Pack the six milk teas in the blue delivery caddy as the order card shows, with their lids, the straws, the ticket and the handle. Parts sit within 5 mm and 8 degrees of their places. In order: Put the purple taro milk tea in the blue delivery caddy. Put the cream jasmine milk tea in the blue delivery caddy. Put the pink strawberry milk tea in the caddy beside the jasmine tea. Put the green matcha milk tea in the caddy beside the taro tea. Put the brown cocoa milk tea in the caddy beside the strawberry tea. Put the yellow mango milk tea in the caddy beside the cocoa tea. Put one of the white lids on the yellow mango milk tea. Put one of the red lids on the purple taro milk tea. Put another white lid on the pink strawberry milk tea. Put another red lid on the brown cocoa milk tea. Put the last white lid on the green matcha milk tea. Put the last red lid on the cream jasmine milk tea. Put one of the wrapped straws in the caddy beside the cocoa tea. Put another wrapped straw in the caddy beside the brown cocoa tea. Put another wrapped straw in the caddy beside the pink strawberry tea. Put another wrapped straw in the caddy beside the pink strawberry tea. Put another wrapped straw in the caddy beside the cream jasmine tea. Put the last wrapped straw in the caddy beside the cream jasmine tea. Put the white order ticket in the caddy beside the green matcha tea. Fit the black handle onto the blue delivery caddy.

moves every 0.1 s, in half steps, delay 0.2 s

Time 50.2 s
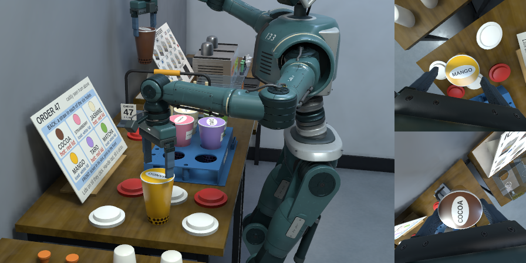C522 R452609767501600501559499581089e523575774 L479654563500600500443500582099e549601535

R529496398500508500500
R529504395500508500500
R527508394500508500500e491492486
R527506394500506500500e488486479
R530504393500506500500e484486474
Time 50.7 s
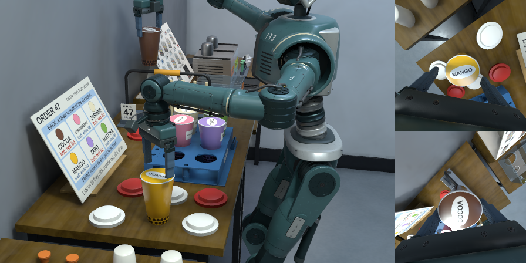C522 R459607741501600500564499577089e524572773 L479654562500600500443500582099e549601535

R529504395500508500500e481490469
R529506395500508500500e477490464
R527506394497508500500e476488458
R527506397497508500500e477486454
R529506395500508500500e474488447
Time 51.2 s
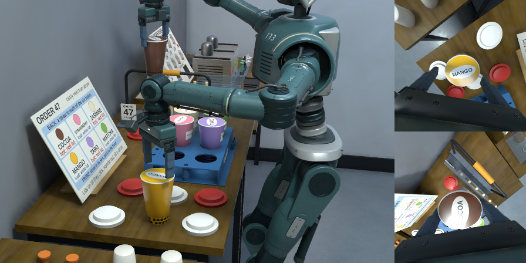C522 R466609713501600501569499572089e519569765 L479654562500600500443500582099e549601535

R527504397500506500500e474484440
R527504394500506500500
R529506395500508500500
R529506395500508500500
R529504395500508500500
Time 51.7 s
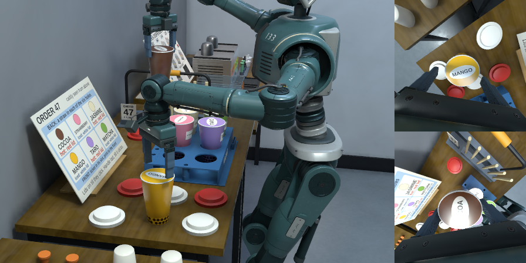C522 R474611685501600500574499567089e512566750 L479654562500600500443500582099e549601535

R529504395499508502500
R529508398497508500500
R529512398498506499500
R527526404500506500500e497502414
R525546410500506500500e499512423
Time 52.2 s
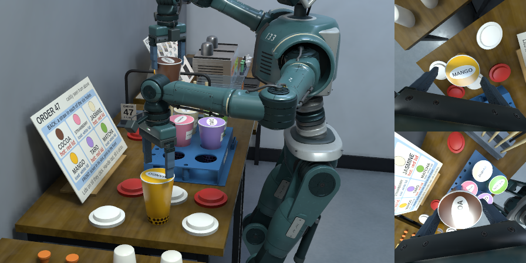C522 R481614657501600500579499561089e507565729 L479654562500600500443500582099e549601535

R519570432500506500500e493526441
R513586455e490538463
R506598477e487544481
R501598491e486548492
R500580500e488540496
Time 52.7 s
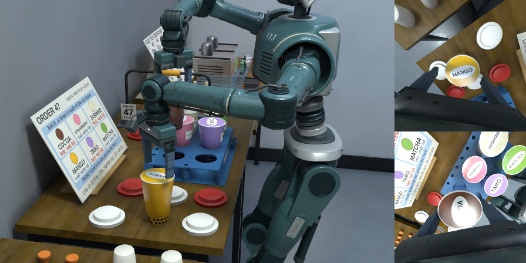C522 R486631638501600500582499558089e506570711 L479654562500600500443500582099e550601535

R500556503e493526500
R500528503e497510500
R500506500
hold
hold
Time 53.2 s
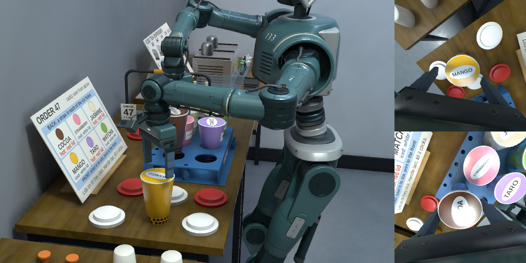C522 R486648638501600500582499558089e503579710 L479654562500600500443500582099e550601535

hold
hold
R500514500
R497536500
R499556502
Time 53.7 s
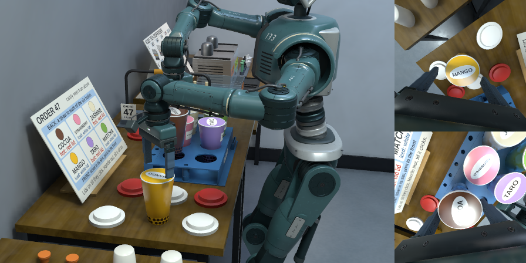C522 R486648637501600500582499558089e503579709 L479654562500600500443500582099e550601535

R498560499
R503552500
R500538500500500500510
R500520500
hold
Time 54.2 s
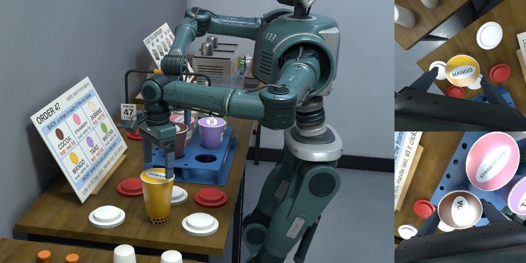C522 R486661638501600500582499558089e502586708 L479654562500600500443500582099e550601535

hold
R500496500
R500478500
R499456504500502500497
R492434519499506502500
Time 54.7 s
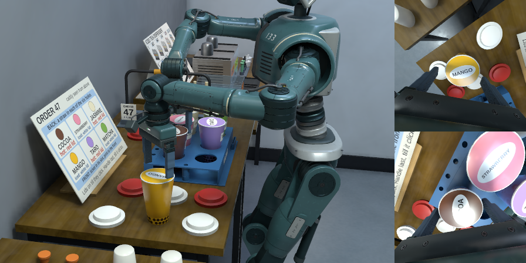C522 R486663637501600500582499558099e502587708 L479654562500600500443500582099e550601535

R482428539500512500497
R467456567500522500500
R459496588500528500497
R453518597500530500500
R453524597501530498497e503500568
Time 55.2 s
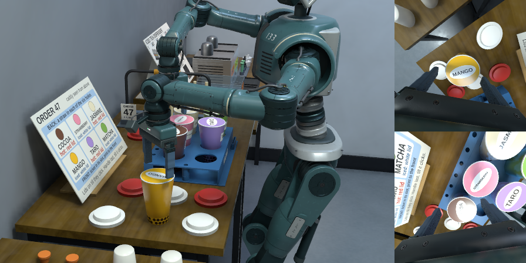C522 R481650648500600500588500547090e502580717 L479654562500600500443500582099e550601535

R452524598503532500500e507500566
R452522598502532501496
R453524597500530500500
R453524597500530500500
R452524598502532501500
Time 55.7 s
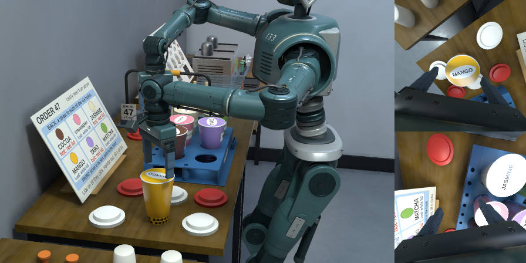C522 R469656674501600500598499521083e503580736 L479654562500600500443500582099e550601535

R453526597502530501500
R455534591500528500500
R457546587500528500500
R467568570502522501500
R475582551502516501500
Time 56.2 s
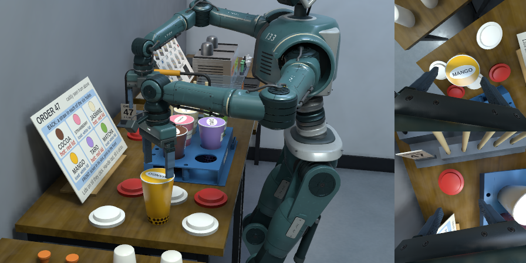C522 R456664700501600500600499493083e506586750 L479654562500600500443500582099e550601535

R487574525e495534494
R493558510500504500500
R497530500
R500512500
hold
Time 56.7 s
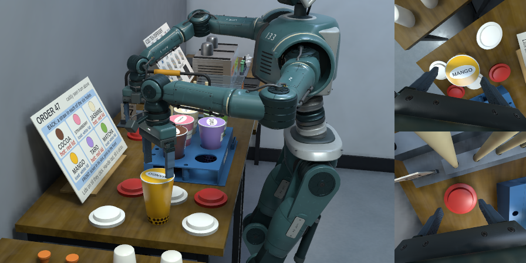C522 R452681709501600501598499482083e505595752 L479654562500600500443500582099e550601535

hold
R501498498
L499502502
L497518505
L494536505500500500497
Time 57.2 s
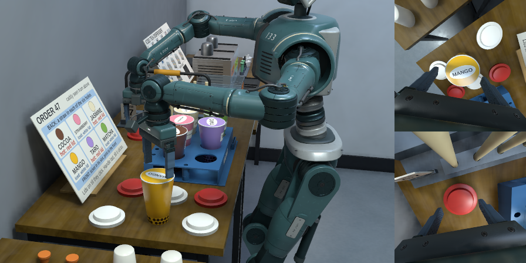C522 R452682709500600501598500482083e505596751 L479654562500600500443500582099e550601535

L495546504
L499544502
L500528500
hold
hold
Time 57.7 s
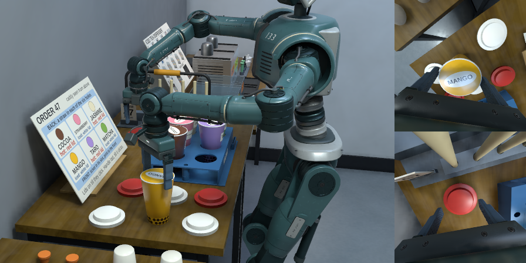C522 R452682709500600501598500482083e505596751 L478663563500600500443500582096e548603536

L500498500500500500497
hold
L500500500500500500497
hold
L500500500500500500497
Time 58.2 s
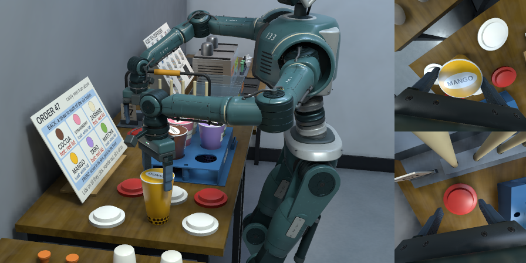C522 R452682709500600501598500482083e505596751 L478663563500600500443500582093e548604536

hold
L500500500500500500497
hold
L499496502
L500480503
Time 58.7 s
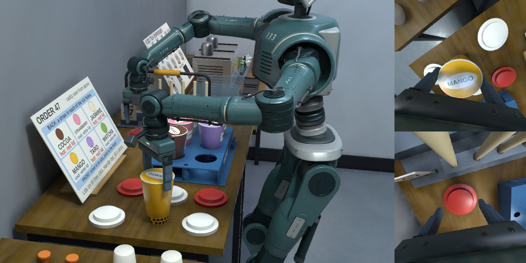C522 R452682709500600501598500482083e505596751 L478664563500600500443500582089e548604536

L503462510
L516454539
L531458569
L541466586
L542474589
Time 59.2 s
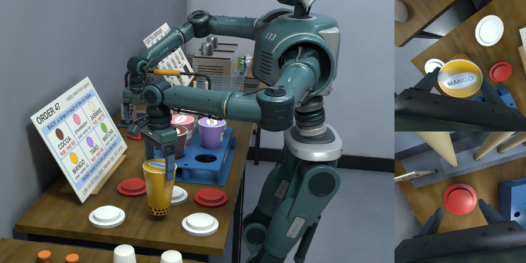C522 R452682709501600501598500482083e505596751 L481657569500600500443500582089e548603536

L542478592
L541476594
L543476595
L544476593e459498520
L544476593e453496525
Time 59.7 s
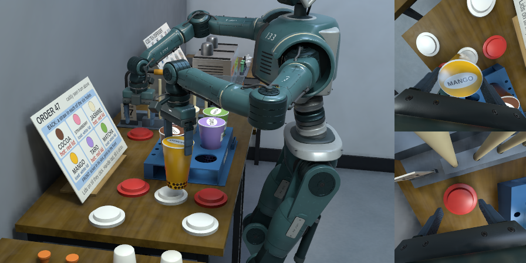C522 R452682709501600501598500482083e505596751 L492651593500600500443500582089e544603537

L542478592500500500500e442494532
L543478595
L542478592500500500500
L541476591
L540484585
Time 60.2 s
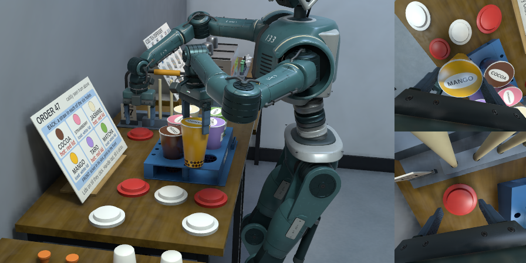C522 R452682709501600501598500482083e505597752 L504645618500600500443500582089e530602546

L526504560
L515524530
L506522509
hold
hold
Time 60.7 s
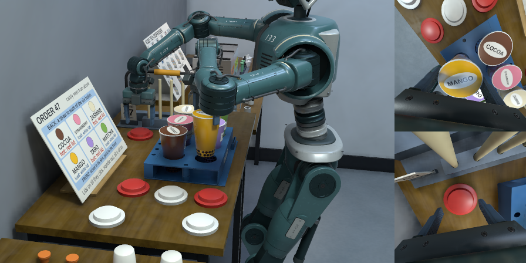C522 R452682709501600501598500482083e505597752 L512647633501600500443500582089e517603559

hold
L500516503
L501538506
L502558504
L502564501
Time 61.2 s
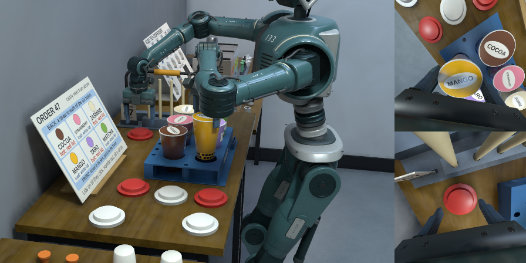C522 R452682709500600501598500482083e505597752 L512650634501600500443500582089e517604559

L501556498
L500542500499500502510
L500520500
L502508501
hold
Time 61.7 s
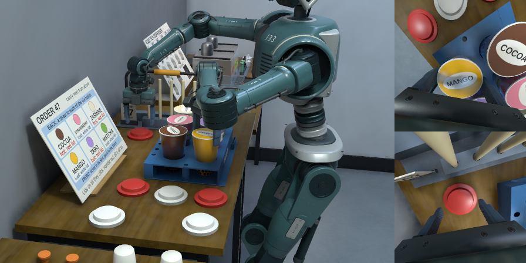C522 R452682709500600501598500482083e505597752 L512664634500600500443500582097e518612559

L500496500
L500478500
L501458496500498500497
L499450470500492500500
L498458437501482498497
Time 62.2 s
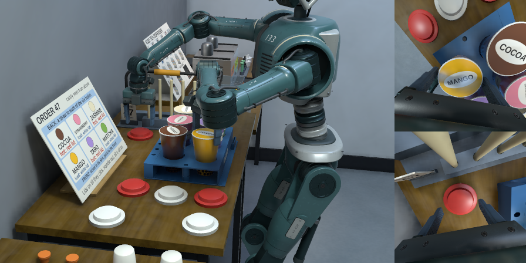C522 R452682709500600501598500482083e505597752 L512661634500600500443500582099e517611559

L497490412501474498500
L496522399500472500497
L497536394500470500500
L497536394500468500497
L498542390498468499500
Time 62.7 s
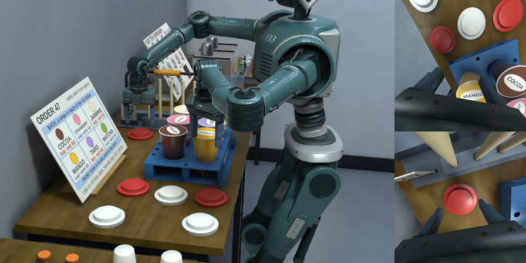C522 R452682709500600501598500482083e505597752 L511657615499600501428499569091e532607545

R500500500 L495538393500470500497
L496536396500470500500
L497536394500470500500
L495536393499468502500
L495536393499468502500
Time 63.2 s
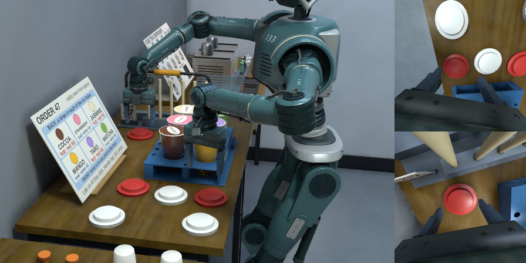C522 R452682709500600501598500482083e505597752 L509668586500600502411499546085e560604532

L496536396500470500500
L497540402500472500500
L498544434500480500500
L499544467
L500528490499498502500
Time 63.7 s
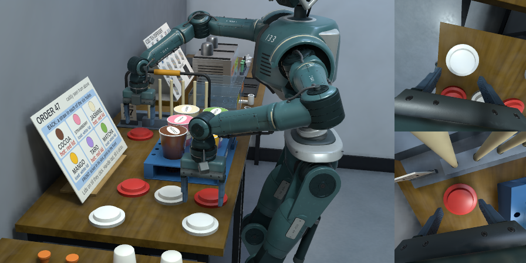C522 R452682709500600501598500482083e505597752 L508677561499600502402499522085e574599530

hold
L499500502
hold
hold
hold
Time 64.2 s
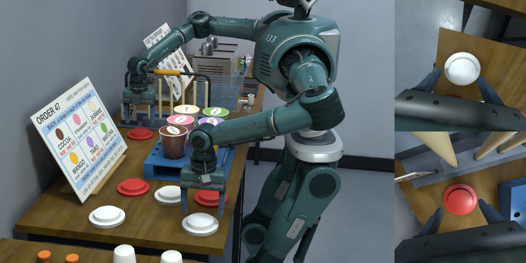C522 R452682709500600501598500482083e505597752 L508683557498600502402498518085e574599530

L494510501
L488524499501500498497
L491532499
L497528500
L500518500500500500497
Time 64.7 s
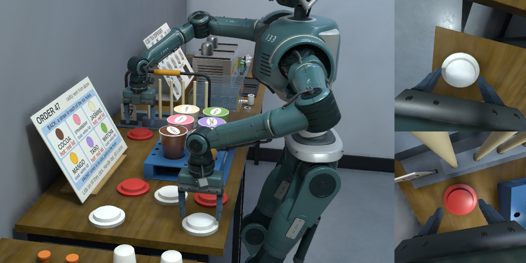C522 R452682709500600501598500482083e505597752 L506686557499600502402499518082e572601530

hold
L500500500
L502500501500500500497
hold
L500500500498500499497
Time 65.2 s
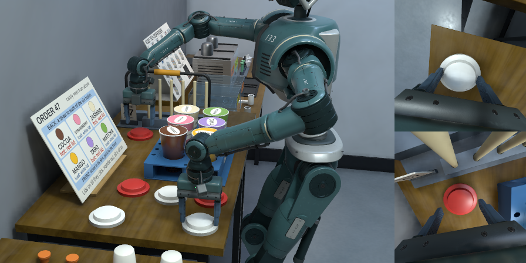C522 R452682709500600501598500482083e505597752 L506689557499600502402499518076e570602531

hold
L500496500
L500480500
L499458504502500501497
L500432517502498501496
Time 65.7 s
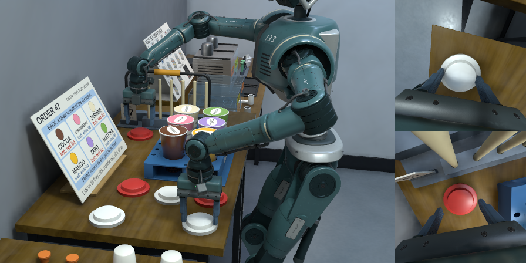C522 R452682709500600501598500482083e505597752 L506689557500600501402500518073e570602531

L502416536
L502420558
L504434577
L503448591500500500497
L503458598500500500496
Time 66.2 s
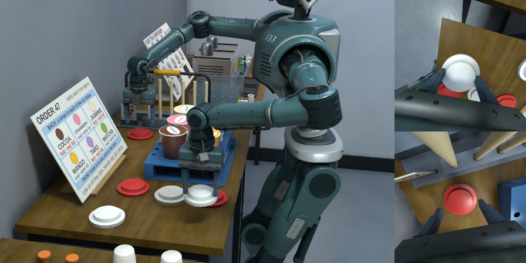C522 R452682709500600501598500482083e505597752 L507670566499600502401499517070e573599530

L504462601500500500508e435512508
L503462598500500500508e426506514
L503460598e420508519
L505462600
L505462600
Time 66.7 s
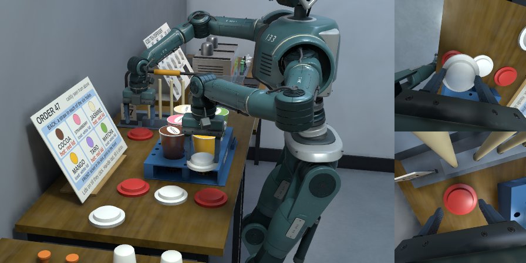C522 R452682709500600501598500482083e505597752 L508659592499600501401499517068e559602532

L503462598
L505462600
L504466594
L504486570e435494549
L502508541
